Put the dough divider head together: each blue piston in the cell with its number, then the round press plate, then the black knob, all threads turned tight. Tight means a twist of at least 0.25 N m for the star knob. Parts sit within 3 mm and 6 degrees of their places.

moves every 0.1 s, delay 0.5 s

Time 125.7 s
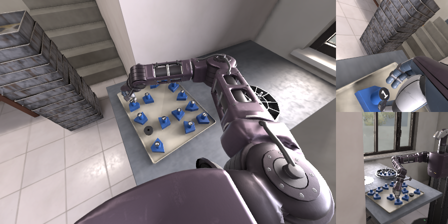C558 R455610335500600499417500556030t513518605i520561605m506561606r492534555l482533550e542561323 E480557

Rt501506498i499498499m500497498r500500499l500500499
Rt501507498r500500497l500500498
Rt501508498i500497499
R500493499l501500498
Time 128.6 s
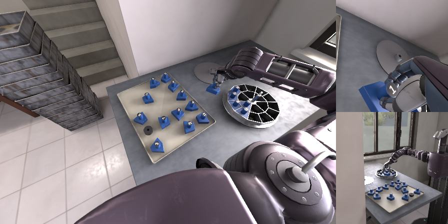C558 R568593345499600500527500596018t513524604i520556605m506555605r492535550l482534545e609549273 E480557

R557511506500513499500e502500495
R540522504501507499500e501501498
R522527502e500501501
R508521501e501501502
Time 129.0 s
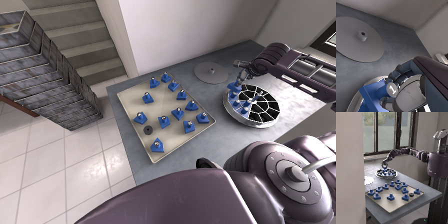C558 R592592347499600500553501585018t513524604i520556605m506555605r492535550l482534545e612548266 E480557

R500512501e500501502
R498505500500500500500e500501501
hold
hold
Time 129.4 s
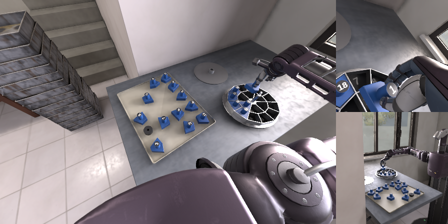C558 R614601349500600500566500575018t513524604i520556605m506555605r492535550l482534545e612549265 E480557

hold
hold
hold
R498499501
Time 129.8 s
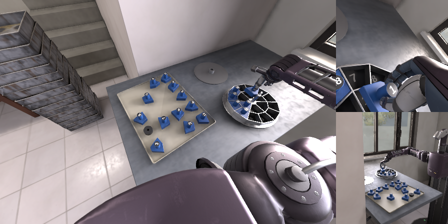C558 R615604349500600500566500575018t513524604i520556605m506555605r492535550l482534545e612549265 E480557

hold
R498499501
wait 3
R499502499501499500500
R499505499
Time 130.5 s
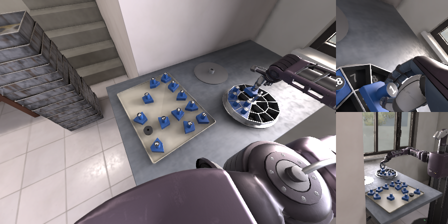C558 R614604350500600500566500575018t513524604i520556605m506555605r492535550l482534545e612549265 E480557

R499507499
R499508499
R499510499
R499512499
R499512500
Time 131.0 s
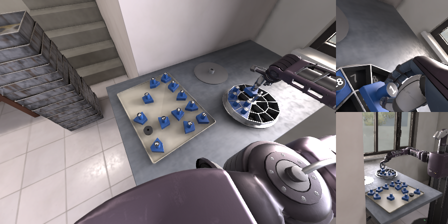C558 R614605350500600501565500576018t513524604i520556605m506555605r492535550l482534545e612549265 E480557

R499512500
R499508500
R499504500
hold
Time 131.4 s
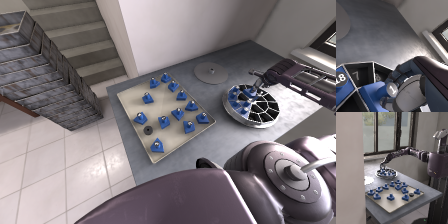C558 R614609349500600501565500576018t513524604i520556605m506555605r492535550l482534545e612549266 E480557

hold
Rt501505499m500497499
Rt500502500i500499500m500499500
Rt500499500i500501500m500501500
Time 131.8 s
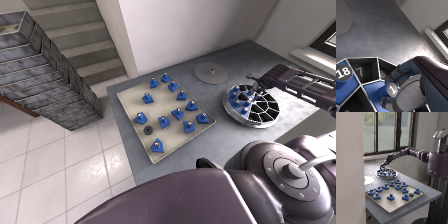C558 R614613350500600501565500576018t513524604i520556605m506555605r492535550l482534545e611550267 E480557

Rt500497500i500503500m500503500
Rt500495500i500505500m500505500
Rt500496500
Ri500501500m500503500r500500502l500500501
Rr500500503
Rt500499500i499500500l500500501
Rl500500501
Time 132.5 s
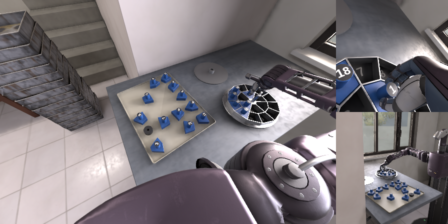C558 R614613350500600501565500576026t513520605i521560605m506559605r492535550l482534545e611550267 E480557

R499498500r500500502l500500501
R499488500l500500501
R495478501500499499500l500500501
R480472505500497499500m499500500r500499501l500499503
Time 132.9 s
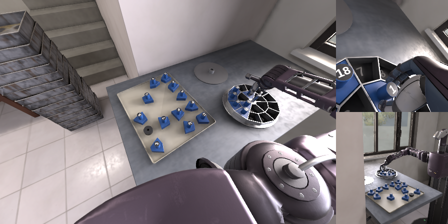C558 R614613350500600501565500576029t513519605i520560605m506561605r492534553l482534547e611550267 E480557

R462473511500494500500
R447482517500488500500
R440492520500483500500
R437499521500479500500
R437500520500478500500
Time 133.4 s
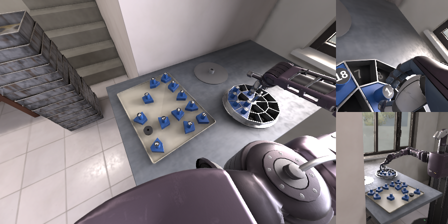C558 R613608350500600501564499576030t513518605i520560605m506561605r492534555l482534548e611549266 E480557

R437500519499478500500
R437499519500478500500
R438499520500478500500e481501534
R437500520500477500500e478499534
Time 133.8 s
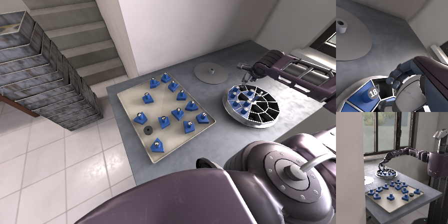C558 R593601357500600501550499587030t513518605i520560605m505561605r492533555l482533550e608550276 E480557

R437499520500478500500
R438500519500478501500
R437499520500478501500
R438499520500478500500
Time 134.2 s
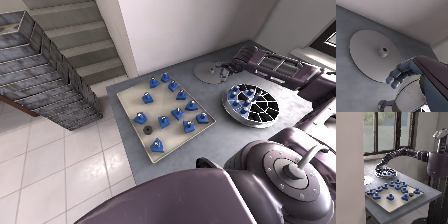C558 R564602366501600500517500599030t513518605i520560605m505561605r492533555l482533550e602551289 E480557

R438499519500478500500
R437499519501478501500e459499529
R437499519501479501500e453500528
R439500519501481500500
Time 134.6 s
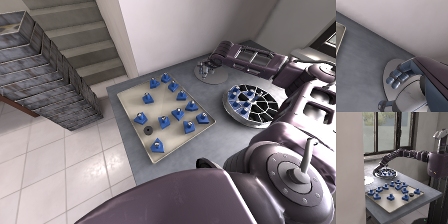C558 R542602373500600500489500599030t513518605i520560605m505561605r492533555l482533550e590551303 E480557

R449505515500486500500
R461511511501492500500
R478511506
R490510502
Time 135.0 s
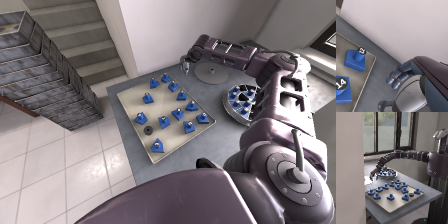C558 R518601382500600500460500591030t513518605i520560605m505561605r492533555l482533550e573551315 E480557

R498505500
hold
R500500499
hold
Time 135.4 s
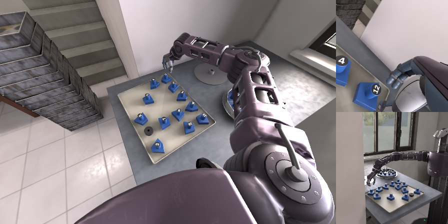C558 R498606388500600500444500583030t513518605i520560605m505561605r492533555l482533550e558556321 E480557

hold
hold
hold
R500499497
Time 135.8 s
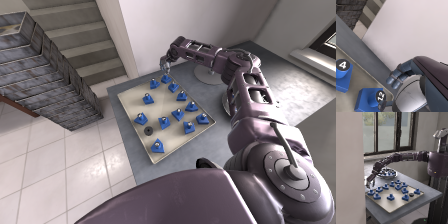C558 R498608388500600500445500583030t513518605i520560605m505561605r492533555l482533550e557557321 E480557

hold
hold
R500499499
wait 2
R500505499
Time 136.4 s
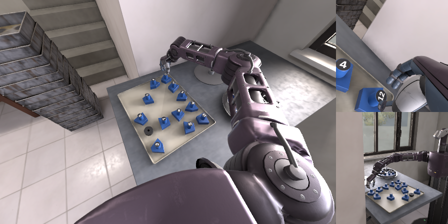C558 R498608388500600500445500583030t513518605i520560605m505561605r492533555l482533550e558557321 E480557

R500512499
R500517499
R499518499t500505500i500495500m500495500
R499515498
R499510498500500500500t500505500i500495500m500495500
R500505499t500504500i500495500m500494500
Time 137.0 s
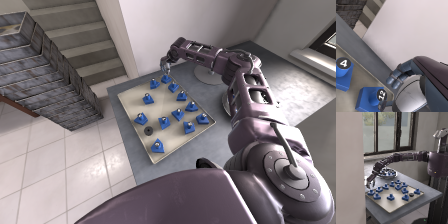C558 R498610388500600500445500583030t513518605i520560605m505561605r492533555l482533550e557558321 E480557

Rt500499500i500499500
Rt500502499i500499499m500499499
Rt500507498i500497499m500498498r500501499l501500498
Rt500506499i500498500m500500499r500500498
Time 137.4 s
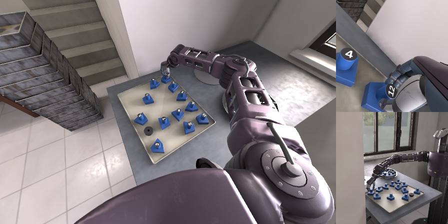C558 R498616388500600500445500583021t513522605i520556605m505556606r492533555l482533550e557561321 E480557

R499493499r500500497
R499482499m500499500l500500498
R500466498
R503451497t501504499i499497499m500498499r499501499
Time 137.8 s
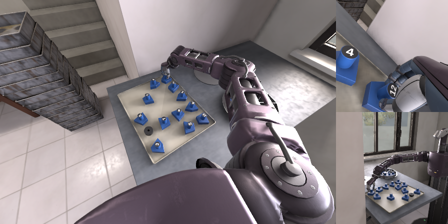C558 R498617388500600500445500583019t513522604i520555605m505554605r492534555l482533550e556561321 E480557

R512445492t501505499i499496499m500496499r499501499l500501499e519473496
R525448485t501506499r500501499e531473491
R540458478500502500500r500501498l500501498
R550471473499504500500t501507498
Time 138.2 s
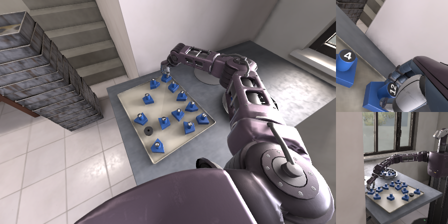C558 R498611388500600500445500583019t512523604i520555606m505555605r492534552l482533547e558558320 E480557

R556484470499507500500
R557492469499509500500
R558497468499512500500
R557499468499514500500
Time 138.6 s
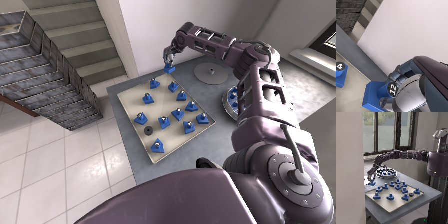C558 R507591383500600501445499584018t513523605i520555606m505554605r492535551l482534546e569549317 E480557

R558500468499517500500
R558500469500519500500
R558500469500522499500
R558500469499524499500
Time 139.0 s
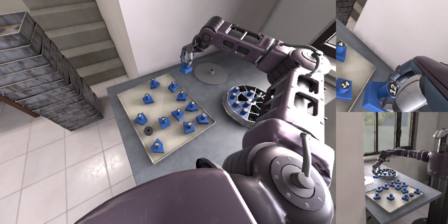C558 R530586371500600500456499590018t513523604i520555606m505554605r492535550l482534545e589548304 E480557

R558500469499525500500
R558500469499527500500
R558500469499529500500e516502456
R558500469499531500500
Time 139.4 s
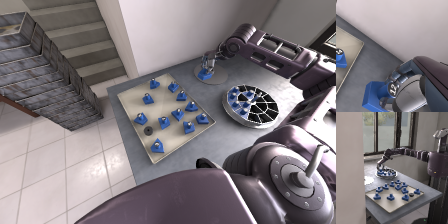C558 R556587358500600501485499599018t513523604i520555606m505554605r492535550l482534545e603549286 E480557

R557500470499532499500e508495461
R557500470499534499500e505483464
R556499470500535499500e502474469
R554499471500535499500e500472473
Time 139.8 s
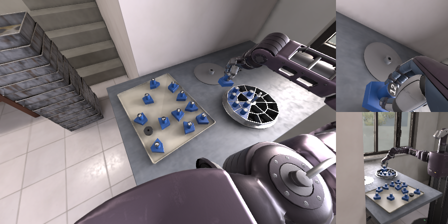C558 R577586347499600500518500598018t513523604i520555606m505554605r492535550l482534545e611549267 E480557

R553500473500535499500e497470482
R553502473499535500500e495469487
R550510474499530500500t500506499i500495499e493467493
R546522476500522499500e494474495
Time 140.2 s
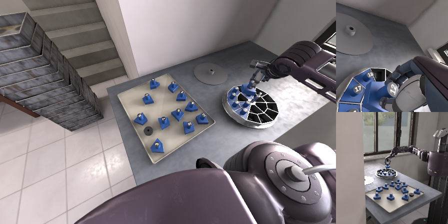C558 R600587334499600500560500580018t513523604i520555606m505554605r492535550l482534545e613544253 E480557

R536533481500513499500e497488501
R520538489
R506534496
R500524500500500499500
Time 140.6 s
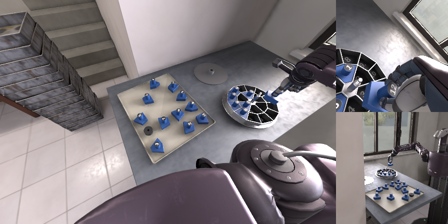C558 R621588323499600500589501545018t513523604i520555606m505554605r492535550l482534545e612531246 E480557

R499512500
R498504500
R498500500
hold
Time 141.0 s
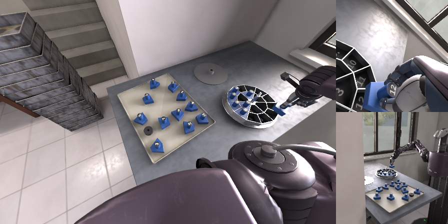C558 R631604318499600500594501534018t512523605i521554606m505554605r492535550l482534545e611529248 E480557

hold
hold
hold
R498499501
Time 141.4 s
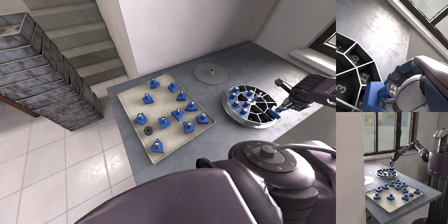C558 R631606318500600500594500534018t512523605i521554606m505554605r492535550l482534545e611530249 E480557

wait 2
R499500501
hold
Rt502507499i499496499
R498500500501502500500
R498503500502504498500
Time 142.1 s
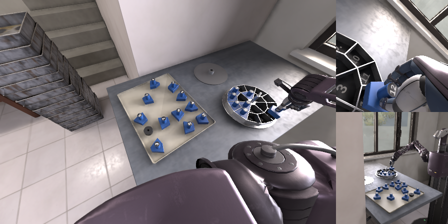C558 R631606318500600500594500534018t512523605i521554606m505554605r492535550l482534545e612531249 E480557

R498505500502505498500
R498507500
R498509500
R499512500
R499513500
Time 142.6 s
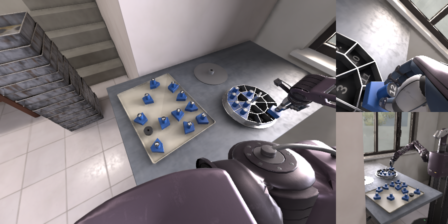C558 R631607319501600501595499532018t513523605i520554606m505553605r492535550l482534545e612531250 E480557

R499513500
R499510501
R499506500
R499503500
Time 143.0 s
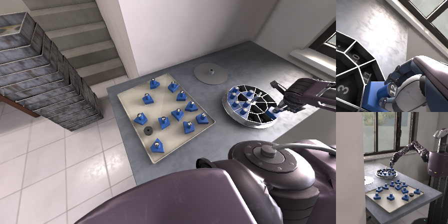C558 R631610319502600502596498529018t513523605i520554606m505553605r492535550l482534545e612533252 E480557

hold
hold
Rt501505499i499497499m500499500
Rt500502500i500499500
